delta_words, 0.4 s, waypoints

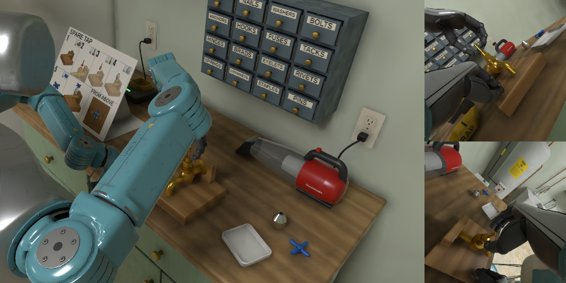R -3 545 782, 0 100 0, 69 0 -72, 33, tips 15 23 124, 24 71 125, 7 71 125. L -92 663 779, 45 87 18, -82 48 -31, 0, tips 15 -49 121, 24 -51 126, 6 -51 125. Base. Camera 713, 6 55 84, 99 -11 0

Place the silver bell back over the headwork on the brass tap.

R right 40 up 45 near 12 tipaway 1 ccw 35 tipright 3 open 18t500491500i500509500m500509500 L left 1 down 8 away 1 tipnear 1 tipleft 1t501491496i497509496m499509496 B500500500
